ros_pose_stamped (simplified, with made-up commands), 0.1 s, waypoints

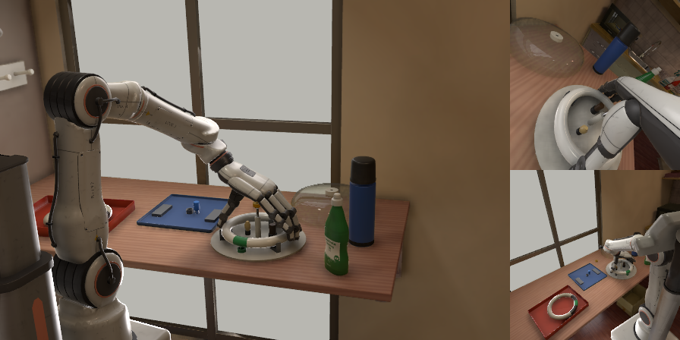R 517 -168 801, -1 -3 -100, 19 -98 3, 136, tips 27 -38 164, 32 168 168, 4 168 176, -20 161 170, -46 160 137. Base. Camera -749 -806 1433, 85 43 -31, 44 -90 -3
pose: {position: {x: 0.5169, y: -0.1681, z: 0.8011}, orientation: {x: 0.995, y: 0.094, z: -0.005, w: 0.016}}
gripper: {position: 0.1363}
thumb: {thumb_x: 0.0266, thumb_y: -0.0375, thumb_z: 0.1640}
index: {index_x: 0.0318, index_y: 0.1678, index_z: 0.1681}
middle: {middle_x: 0.0045, middle_y: 0.1677, middle_z: 0.1762}
ring: {ring_x: -0.0203, ring_y: 0.1609, ring_z: 0.1697}
little: {little_x: -0.0461, little_y: 0.1601, little_z: 0.1369}
base: {forward: 0.0000, left: 0.0000, turn_left: 0.000}

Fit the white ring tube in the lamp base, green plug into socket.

pose: {position: {x: 0.5161, y: -0.1682, z: 0.7951}, orientation: {x: 0.995, y: 0.093, z: -0.005, w: 0.016}}
thumb: {thumb_x: 0.0202, thumb_y: -0.0296, thumb_z: 0.1668}
index: {index_x: 0.0308, index_y: 0.1536, index_z: 0.1743}
middle: {middle_x: 0.0052, middle_y: 0.1522, middle_z: 0.1806}
ring: {ring_x: -0.0182, ring_y: 0.1460, ring_z: 0.1743}
little: {little_x: -0.0472, little_y: 0.1635, little_z: 0.1335}
base: {forward: -0.0003, left: -0.0009, turn_left: 0.000}
